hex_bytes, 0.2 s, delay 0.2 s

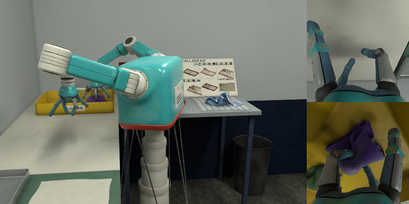R -387 527 2061, 1 100 -1, 11 -1 -99, 26, tips 0 -21 122, 84 0 118, 0 19 121, -84 0 118. L -374 412 1342, 0 100 0, 76 0 -65, 25, tips 0 19 123, 95 0 110, 0 -19 123, -96 0 108. Base. Camera 573, 0 26 97, 100 0 0

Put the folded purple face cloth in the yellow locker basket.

7FF7706A1800800800FD68007C982A7D380081A80085883E82F800814800800800800800800CD9800800800800800800800800800800800800800800800
